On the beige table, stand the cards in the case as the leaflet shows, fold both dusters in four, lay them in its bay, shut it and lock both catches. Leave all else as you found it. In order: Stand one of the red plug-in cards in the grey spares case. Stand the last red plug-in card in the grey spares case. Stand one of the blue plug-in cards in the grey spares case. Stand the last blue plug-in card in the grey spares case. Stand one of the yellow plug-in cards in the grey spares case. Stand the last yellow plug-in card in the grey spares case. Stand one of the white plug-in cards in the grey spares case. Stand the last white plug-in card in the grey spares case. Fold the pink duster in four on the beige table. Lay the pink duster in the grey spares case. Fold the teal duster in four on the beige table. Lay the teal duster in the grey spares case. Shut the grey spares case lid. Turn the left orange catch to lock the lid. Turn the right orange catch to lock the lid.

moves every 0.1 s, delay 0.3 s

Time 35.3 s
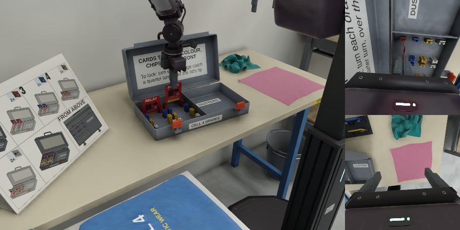C532 R598578586500600500586500552110e670494590 L503634516500600500546500411001e488524455

L501509499
L501510499
L501510499
L501508500
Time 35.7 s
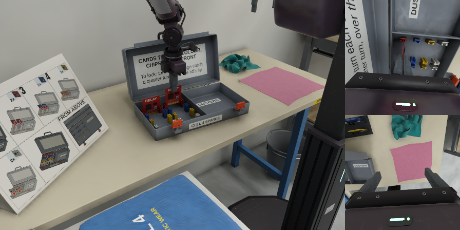C532 R598578586500600500586500552110e670494590 L503638516500600500546500411001e487525457

L501506500
hold
hold
L501499499500500501521
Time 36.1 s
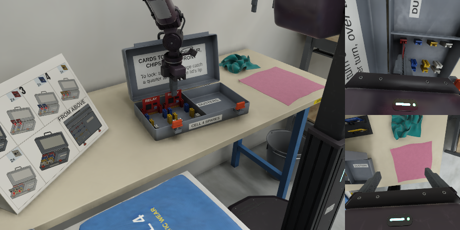C532 R598578586500600500586500552110e670494590 L503642516500600500546500411001e487527459

hold
L501499499500500500500
hold
hold
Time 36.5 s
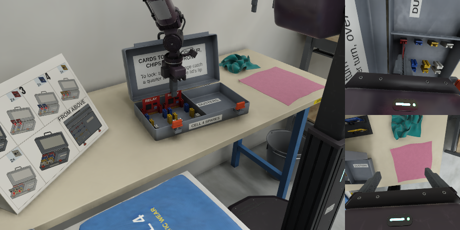C532 R598578586500600500586500552110e670494590 L503642516500600500546500411001e487527459

hold
hold
hold
hold
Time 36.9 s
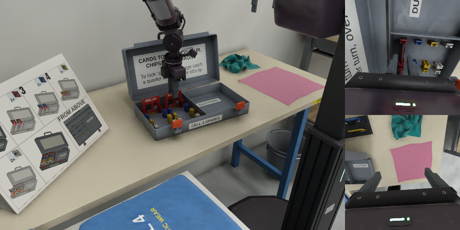C532 R598578586500600500586500552110e670494590 L502642516500600500546500411022e487527459

L501494500
L501488500
L502481500
L504475501
